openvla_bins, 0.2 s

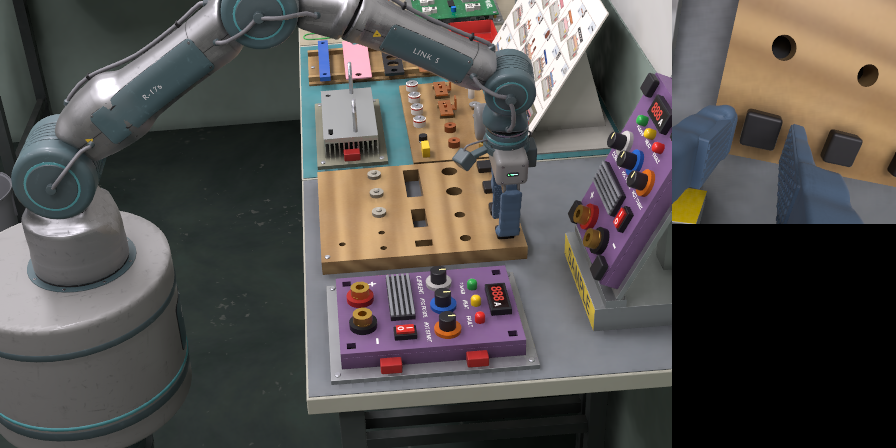R 267 -18 1786, 6 76 65, -6 -65 76, 35. Base. Camera 1827, -7 -84 -54

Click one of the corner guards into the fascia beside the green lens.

129 133 132 128 128 128 98 128 128 128
